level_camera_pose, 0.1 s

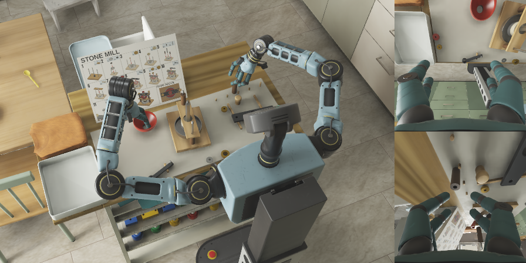R 174 1532 1286, -45 89 -7, 15 0 -99, 35, tips 19 -26 131, 19 26 131, -19 26 131, -19 -26 131. L -232 1350 912, 1 100 1, 93 -1 38, 108, tips 19 62 131, 19 -62 131, -19 -62 131, -19 62 131. Base. Camera 1649, 0 83 55, 100 -1 0
R544883572455589493515500401035t500500500i500500500m500500500r500500500 L442837478501600501593499538108t500500500i500500500m500500500r500500500 B500500500

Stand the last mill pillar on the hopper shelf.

R549885575455589494514500401036t500501500 L442837478501600501593499538107
